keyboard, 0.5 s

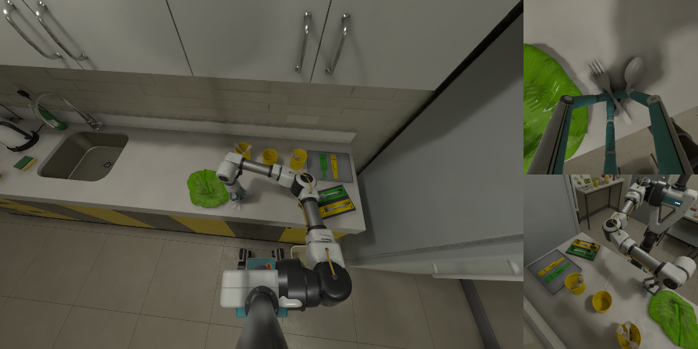R -143 988 389, 8 100 -3, 50 -6 -86, 4, tips 0 -7 199, 11 6 200, -5 2 199. Base. Camera 1005, 0 88 48, 100 0 0

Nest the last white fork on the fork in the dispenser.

> d8 r30 i3 q1 j3 x4
